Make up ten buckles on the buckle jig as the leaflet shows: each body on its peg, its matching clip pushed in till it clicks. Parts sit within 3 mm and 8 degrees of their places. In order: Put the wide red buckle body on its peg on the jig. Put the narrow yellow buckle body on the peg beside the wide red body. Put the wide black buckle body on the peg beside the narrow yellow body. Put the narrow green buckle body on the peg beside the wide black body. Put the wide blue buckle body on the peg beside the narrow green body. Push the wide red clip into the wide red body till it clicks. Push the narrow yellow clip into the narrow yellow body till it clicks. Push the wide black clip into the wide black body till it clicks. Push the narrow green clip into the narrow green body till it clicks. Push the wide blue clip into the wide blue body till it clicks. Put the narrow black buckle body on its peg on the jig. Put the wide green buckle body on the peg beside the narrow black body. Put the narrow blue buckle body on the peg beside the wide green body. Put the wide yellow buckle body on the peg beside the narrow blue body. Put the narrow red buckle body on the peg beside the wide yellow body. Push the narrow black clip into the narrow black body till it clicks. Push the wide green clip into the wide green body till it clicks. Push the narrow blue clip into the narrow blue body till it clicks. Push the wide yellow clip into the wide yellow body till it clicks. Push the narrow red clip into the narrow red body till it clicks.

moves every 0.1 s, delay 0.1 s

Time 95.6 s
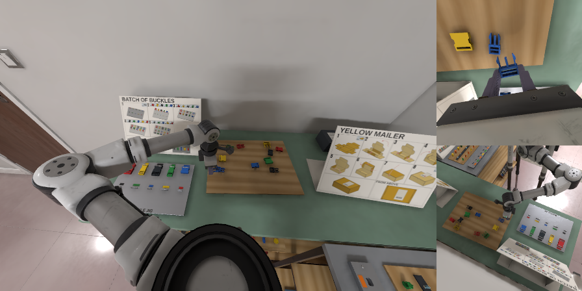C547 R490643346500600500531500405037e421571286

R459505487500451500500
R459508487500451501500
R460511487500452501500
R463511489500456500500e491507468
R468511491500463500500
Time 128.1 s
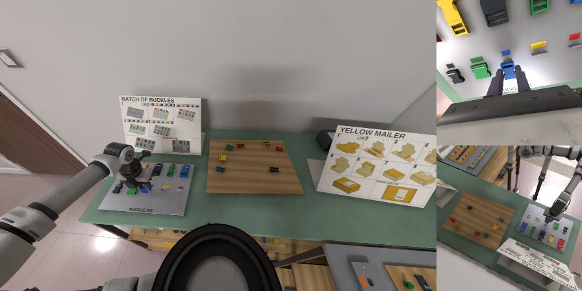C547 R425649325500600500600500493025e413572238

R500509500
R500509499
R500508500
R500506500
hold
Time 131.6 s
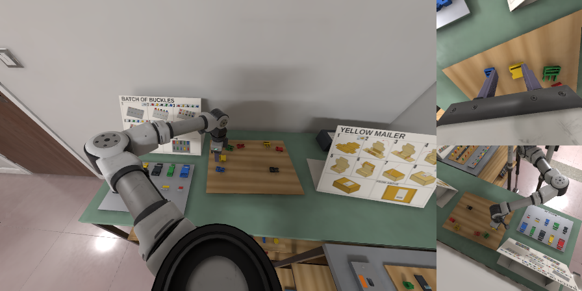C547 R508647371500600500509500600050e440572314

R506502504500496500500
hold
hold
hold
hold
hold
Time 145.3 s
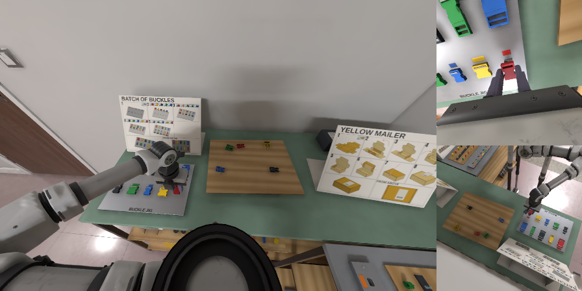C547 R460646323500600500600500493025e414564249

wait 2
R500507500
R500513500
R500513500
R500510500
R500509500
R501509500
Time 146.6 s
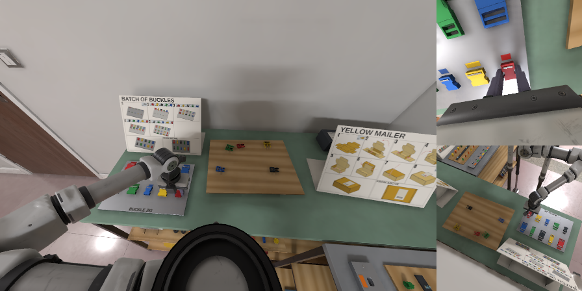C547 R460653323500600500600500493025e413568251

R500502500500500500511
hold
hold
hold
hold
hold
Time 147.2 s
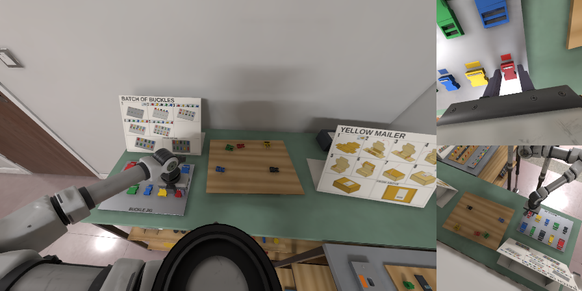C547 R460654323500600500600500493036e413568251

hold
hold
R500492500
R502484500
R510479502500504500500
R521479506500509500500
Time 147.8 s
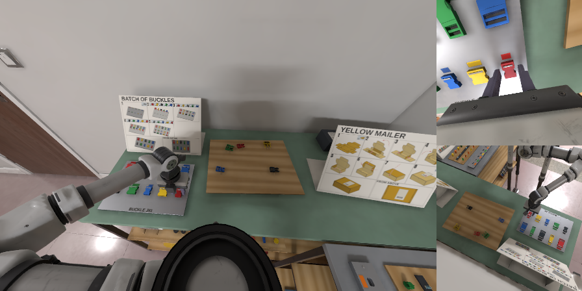C547 R461650323500600500600500492036e413565251

R538482512500516500500
R553487516500522500500
R563493518500526500500
R565497519500527499500
R566499519500527499500
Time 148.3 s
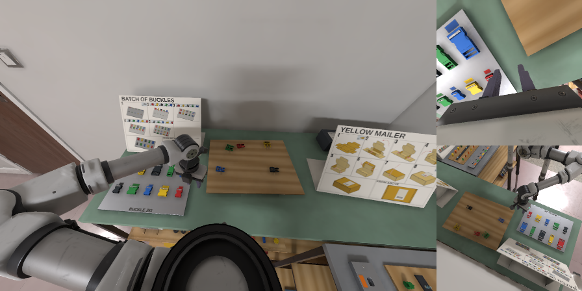C547 R484643330499600500591501459036e418563277

R566500519500527500500
R566500518500527500500
R566500519500527500500
R566500519500527499500
R566500519500527499500
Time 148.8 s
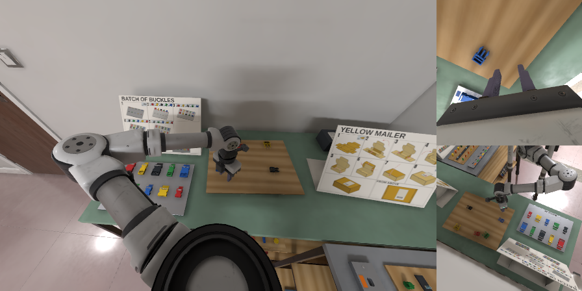C547 R518642339499600500562500421036e438566311

R565502519500527499500e554512547
R565503519500527500500
R565506519500527500500
R565507518501527499500
R559509516501524499500
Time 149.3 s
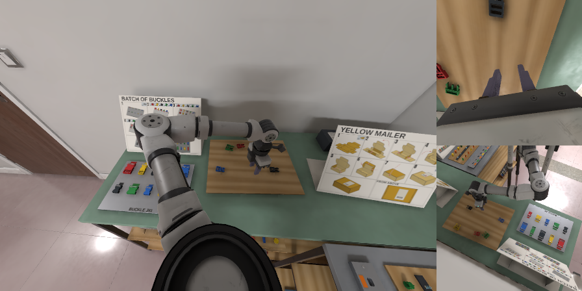C547 R551644349499600499518499402036e468571332

R549508514501520500500
R533507510500514500500
R518505507500508499500
R507502503
R502500501501501500500
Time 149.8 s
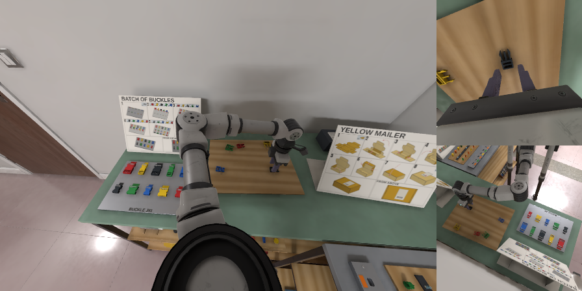C547 R570648354500600499492499400036e483574337

R500500500
hold
hold
hold
hold
R500507501
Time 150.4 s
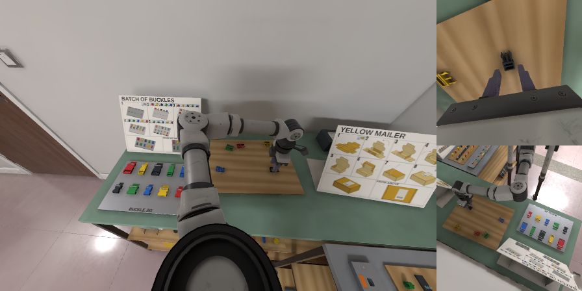C547 R570648354500600500491500400036e483574337

R500513501
R500516500
R500514500500499499464
R500510500
R499505500500500500500
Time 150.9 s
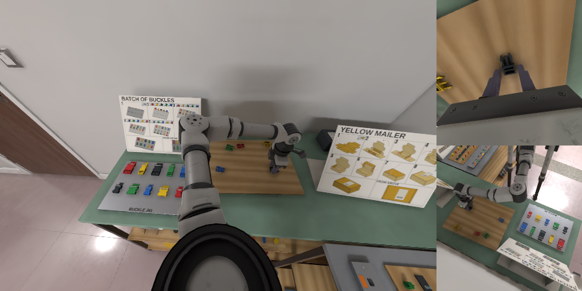C547 R570654354500600500492500400036e483577337

R500502500
hold
hold
hold
hold
R500492500
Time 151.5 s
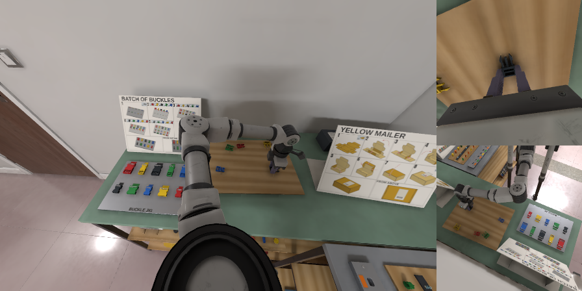C547 R570654354500600500491500400025e484578337

R498484500500499500500
R490477498500497500500
R478476495500495500500
R461479491500490500500
R446485488500486500500
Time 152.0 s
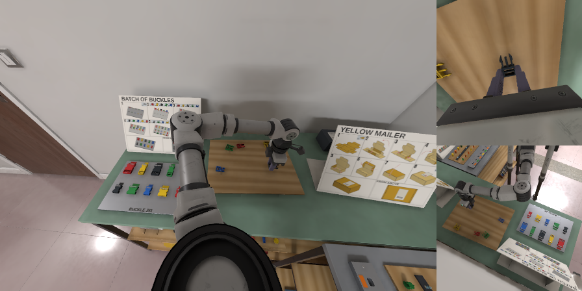C547 R559644352500600501502501400025e474571334

R436492485499484500500
R433497484499484500500
R432500484499483500500
R432500485499483501500
R432500485499483501500e446498452
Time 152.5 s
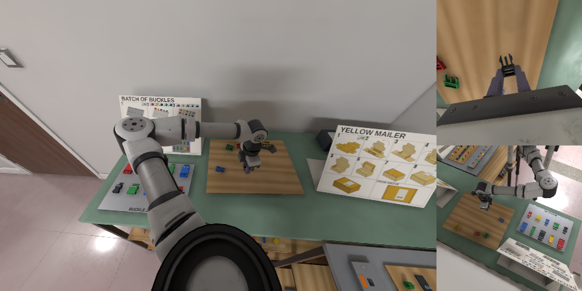C547 R528642345500600500528500404025e444566316

R433500484499483500500e449498446
R433501484500483500500e453496441
R432501484500483501500e460494439
R433500485500483501500
R433500485499483500500
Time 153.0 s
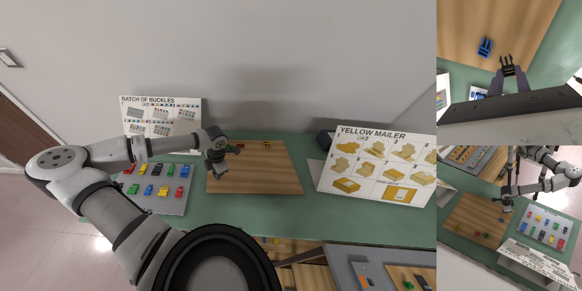C547 R494643337500600500555500416025e422565286

R433500485499483500500
R432500485500483501500
R433500485500483501500
R433500485500483500500
R433500485500483500500e497501447
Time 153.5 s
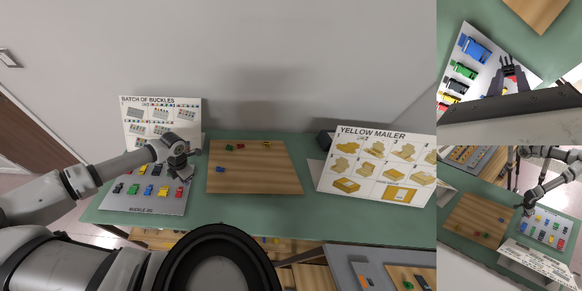C547 R460643329501600500577500437025e414563254

R433500484500484501500e500502453
R433500484499484501500
R433501485499483500500
R433503485500483500500
R433505485500483501500
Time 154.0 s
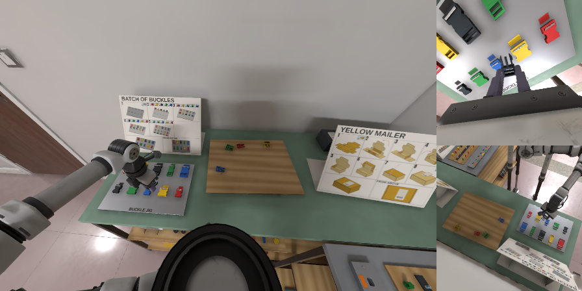C547 R426643322501600500592499462025e415564234

R432508485500483501500
R434510485500483501500
R440512486500485501500
R449511489500488501500
R466510493500492501500
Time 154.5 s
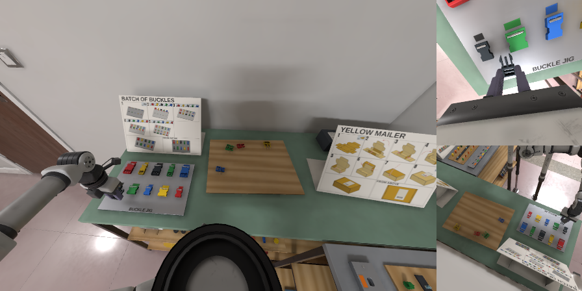C547 R394648314501600500599499488025e415568229

R481507496500495501500
R493503499
hold
hold
hold
R500500500
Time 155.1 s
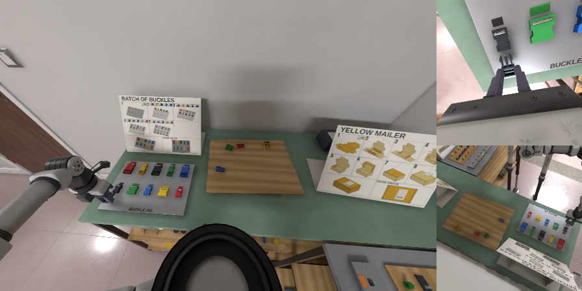C547 R389650313500600500600500493025e415569230

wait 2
R499506500500501500500
R499511500499502500500
R500511500
R500507501
R500504503
R501502505
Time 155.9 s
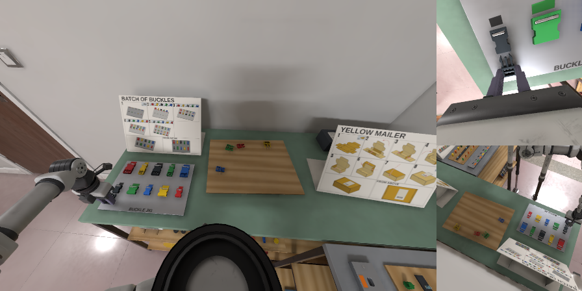C547 R389653313500600499600500491025e414571231

R501501507
R501501509
R502501513500499500500
R502501515500498500500
R502501513
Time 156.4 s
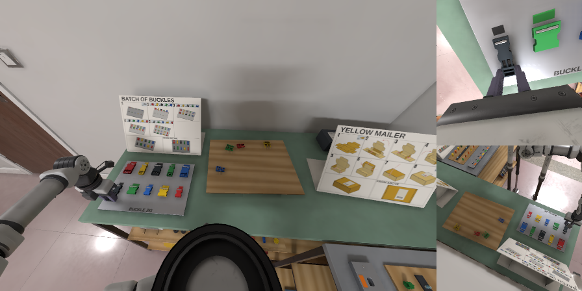C547 R389653318500600499600500492025e414572236

R501501509
R501501505
hold
R500501500
R500501498
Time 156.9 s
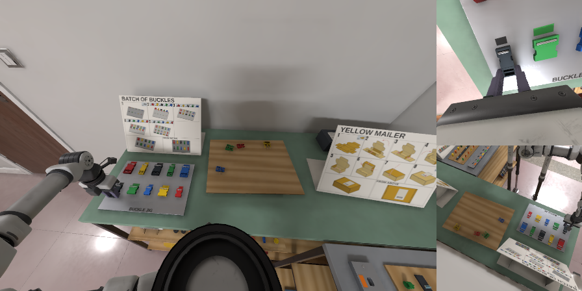C547 R390653321500600499600500493025e413572237

R500501497
hold
hold
hold
R500501500499500500512
R500501501
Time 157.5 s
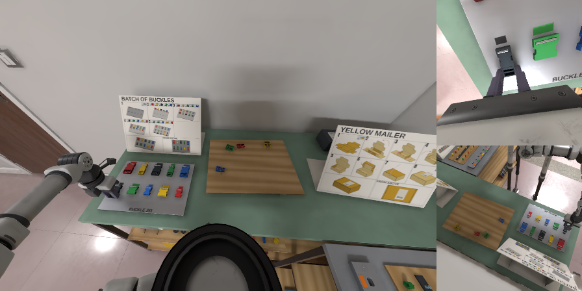C547 R390653320500600499600500493025e413572236

hold
hold
hold
hold
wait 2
R500492501500500500513
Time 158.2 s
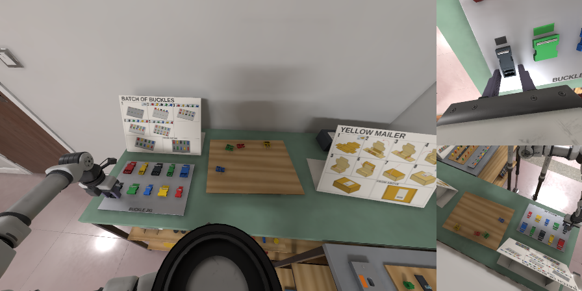C547 R390654320500600499600500493037e413572237

R501484501501501500500
R509478501501504500500
R521479503500507500500
R538482507500513500500
R552487510500518499500
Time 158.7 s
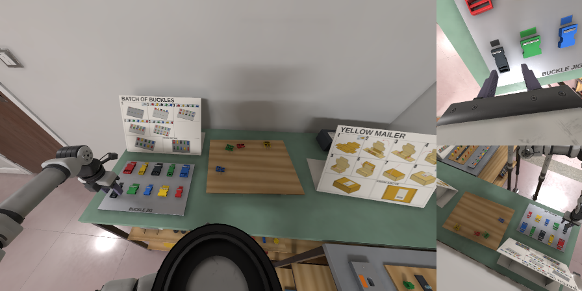C547 R398644322500600499598500483050e414566235

R560492512500522499500
R563496515500523500500
R563500517500523500500
R563500520500523499500
R562500522500523499500
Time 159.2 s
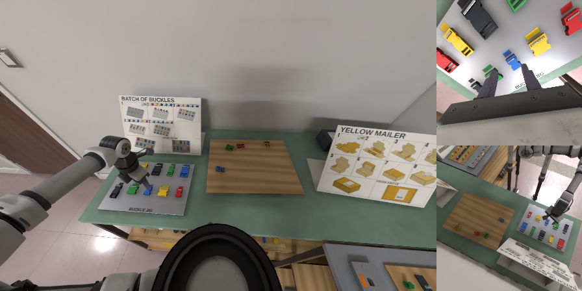C547 R429642329499600500584500446050e414563243

R561500524500523499500
R560500527500523500500
R559500529500522500500e504507551
R559500531500522499500e508508555
R557501532500523499500
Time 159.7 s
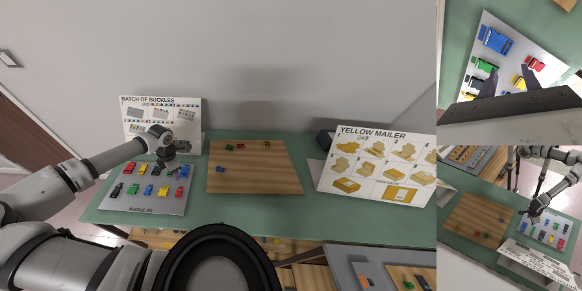C547 R460642343499600500556500417050e415565267

R556500535500523499500
R554500537500523500500
R553500539500523500500
R551500541500523500500
R550501543500523499500
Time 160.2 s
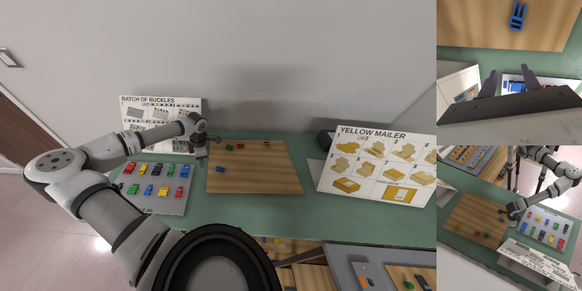C547 R487643362499600499518499402050e428567298

R549503544501523499500
R547506546501523500500
R544508546501522500500
R539509543500520500500
R532508538501517500500
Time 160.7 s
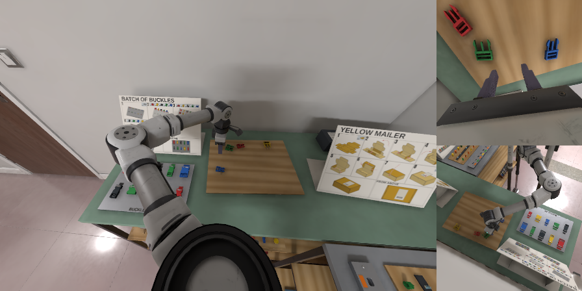C547 R512646387500600499476499403050e449573321

R521507527501512500500
R511505515501507500500
R503503506
hold
hold
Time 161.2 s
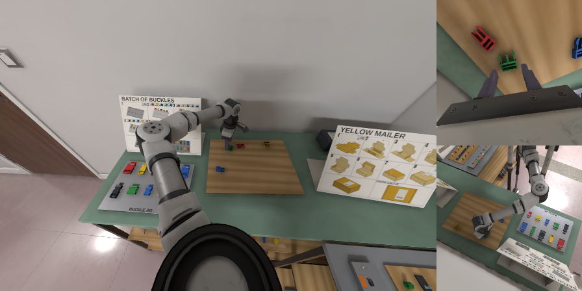C547 R517648392500600500468500405050e457575327

hold
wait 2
R500506500
R500512500
R500516499
R500514500500500500460
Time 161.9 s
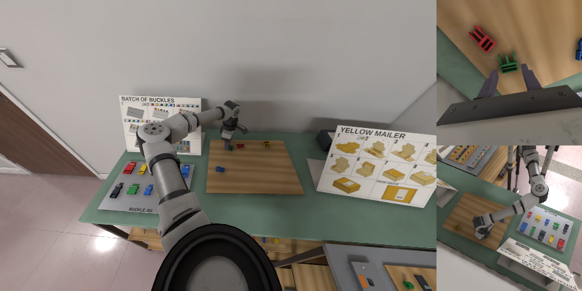C547 R517652392500600500468500405050e457577327

R500509500500500500460
R500505500500500500460
hold
R499501500500500500460
R500500500500500500462
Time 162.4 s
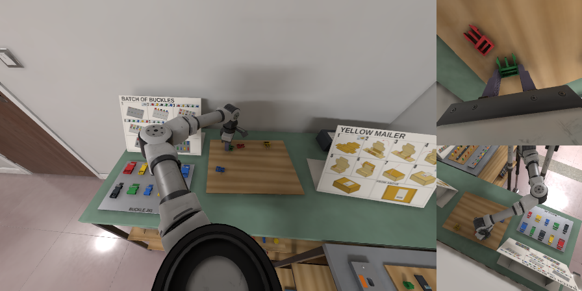C547 R517654392500600500468500405037e457579327

R500500500
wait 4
R500492500
R499484499500499500500
R494477492500496499500
R486477483500492499500
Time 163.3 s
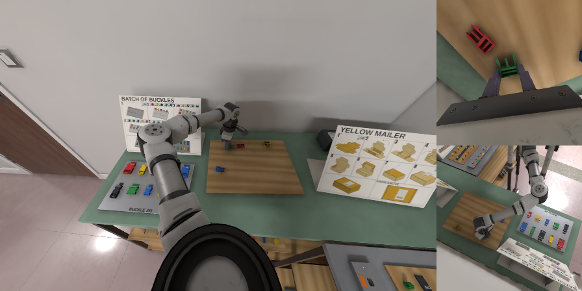C547 R516650392500600500469500405037e456576326

R475479470500485500500
R466485459500480500500
R459492453499477500500
R455497451499475500500
R453499452499474500500
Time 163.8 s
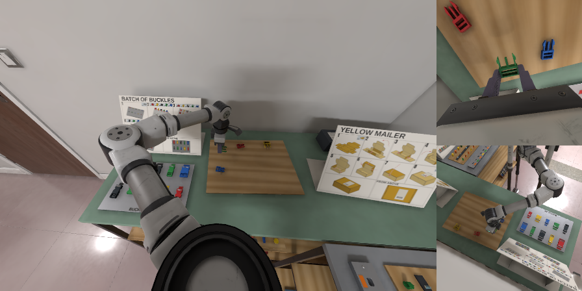C547 R501642374500600500499500400037e436568308

R452500453499474500500
R451500454499475500500
R450501455499475500500
R448501458500474500500
R447500459500474500500
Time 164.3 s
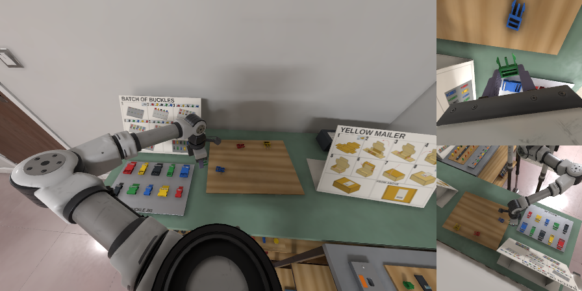C547 R476642351500600500542500409037e419564279

R446500461500475500500e483498436
R445500462499475500500
R444500464499475500500
R443501465499475500500
R442502467500475500500
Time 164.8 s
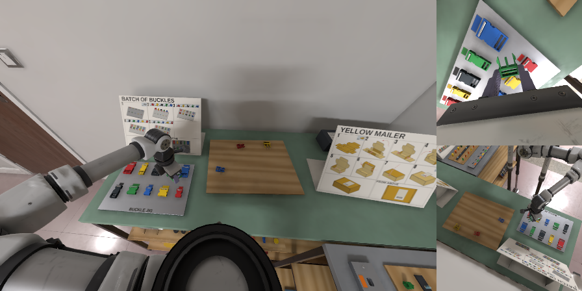C547 R449642331500600500578500437037e414562248

R441505469500475501500
R440508471500475501500
R441511473500475501500
R446512476500477500500
R454511481500481500500
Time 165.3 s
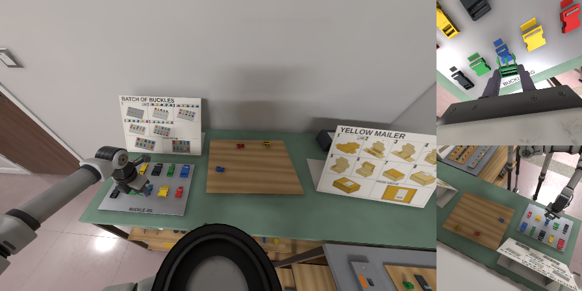C547 R419646316500600500597500476037e416563228

R468509487499487501500
R482507493499493501500
R493504498
hold
hold
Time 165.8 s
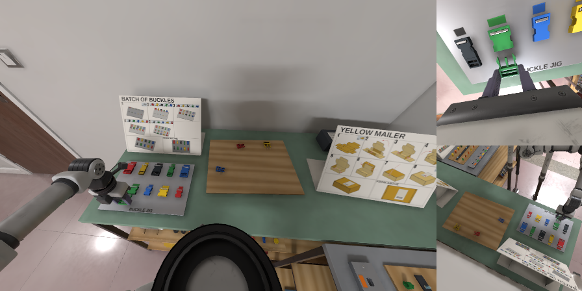C547 R407650312500600499600500493037e416565226

hold
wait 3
R500505501500499500500
R501510502
R501510502
R500506502
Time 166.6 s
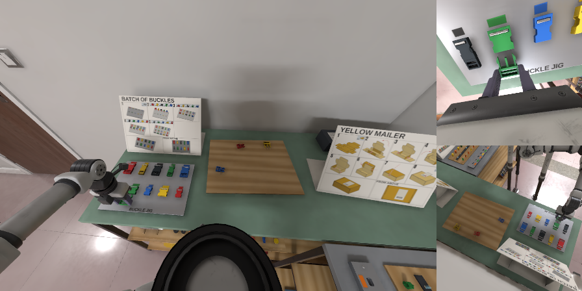C547 R407652312500600499600500493037e416567227

R499503503
R500502504
R500500506
R501500509
R501500513
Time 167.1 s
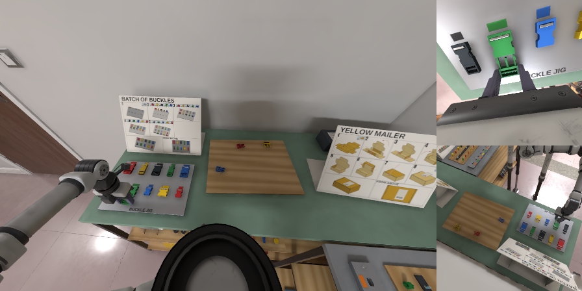C547 R407653314500600499600500493037e415567230

R501500514
R500500512
R500500510
hold
R500500503
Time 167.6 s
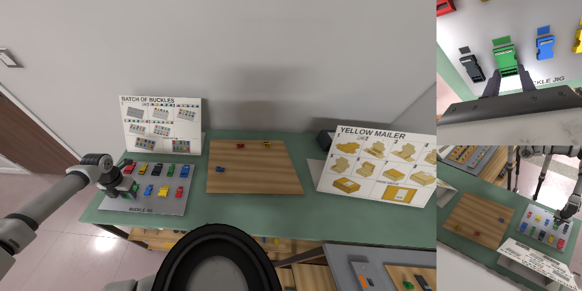C547 R407653320500600499600500493037e414568235

R500500500
R500500497
hold
hold
hold
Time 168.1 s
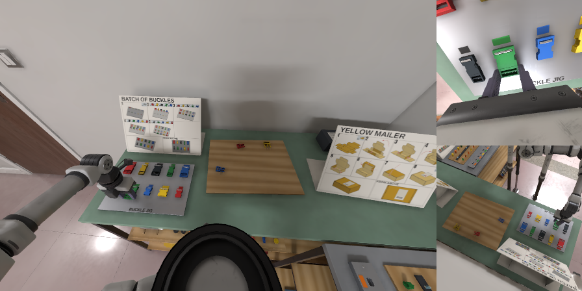C547 R407653319500600500600500493037e414568233

R500500500499500500512
R500500501
hold
hold
hold
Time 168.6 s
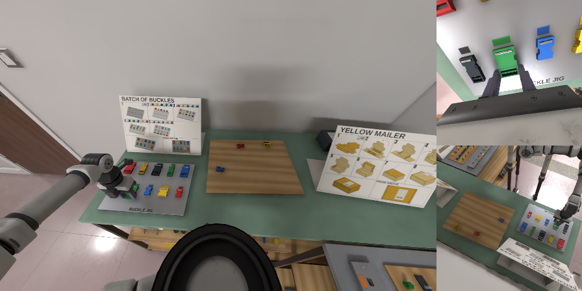C547 R407653319500600499600500493048e414568234

hold
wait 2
R500492500
R501484501500501500500
R509479504500505500500
R521479508500511500489
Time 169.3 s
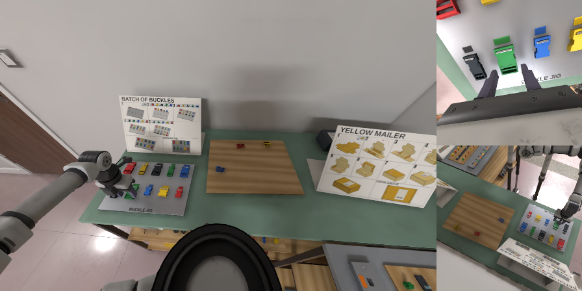C547 R409648320500600499600500491049e415565234

R538483515500519500500
R552487521500526500500
R561493524500531499500
R564497525500533499500
R565500525500533499500
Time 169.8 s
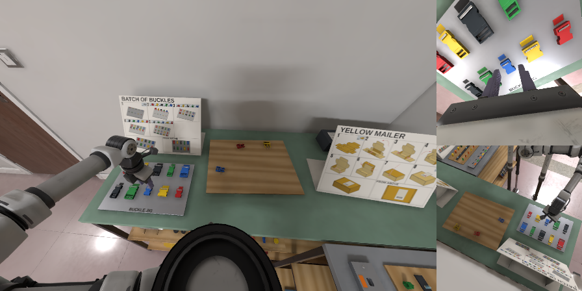C547 R438643331499600499582500443038e414561245

R565500525500533499500
R565500525500534499500
R565500525500534499500
R565502525500533499500
R565503525500533499500
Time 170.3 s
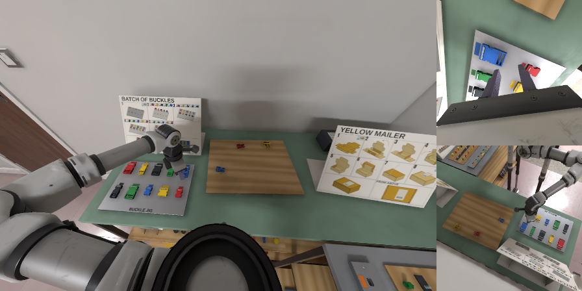C547 R467643342500600499541499409038e417563271

R565506525501533500500
R564508524501532500500
R558509522500529499500e525515552
R549508519500525499500
R533507513500517499500
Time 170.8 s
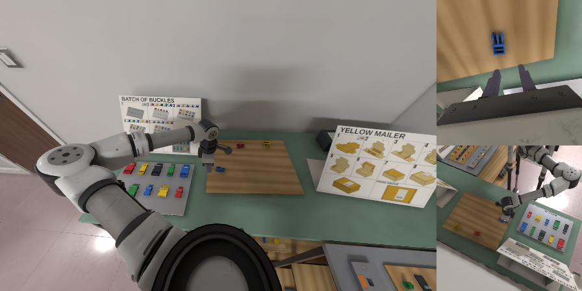C547 R498647354500600499489499401038e429569299

R518505507500510500500
R507502503
hold
hold
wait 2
R501507499
